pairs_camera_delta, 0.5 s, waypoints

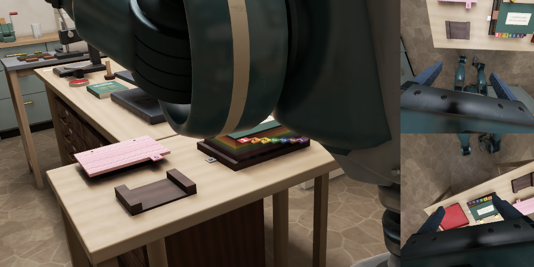R 276 -254 755, 8 93 35, -94 19 -28, 110. L -25 -205 694, 8 93 35, 94 -19 28, 110. Base. Camera 423, -8 -93 -35

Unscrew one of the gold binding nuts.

R: position x=+0 y=+0 z=+0 | L: position x=+0 y=+0 z=+0 rotation rx=-0.1 ry=+0.0 rz=+0.0 | base forward=+63 left=-77 turn_left=+9.0
